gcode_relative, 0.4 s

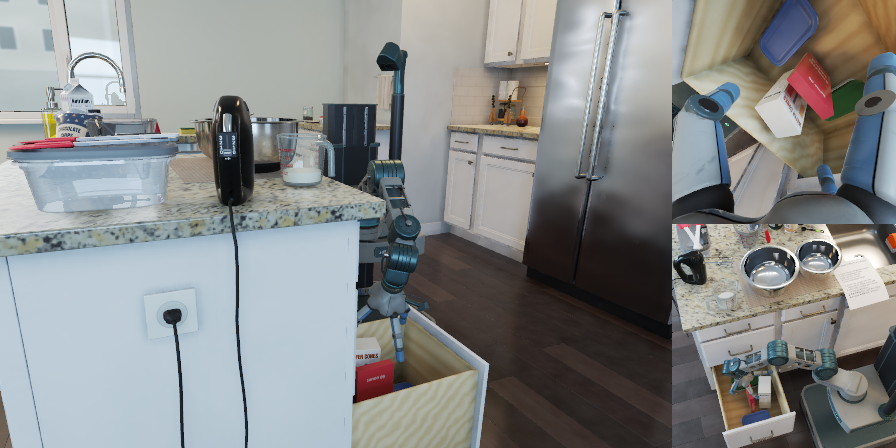R 533 -234 334, -39 -1 -92, 3 -100 0, 151, tips 0 -85 158, 124 0 138, 0 85 158, -124 0 138. Camera 1539 -826 957, -88 40 -27, 41 91 1

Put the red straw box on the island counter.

G91 G1 X-0.1 Y-0.1 Z-30.5 A0.0 B0.0 C0.0 S151.8
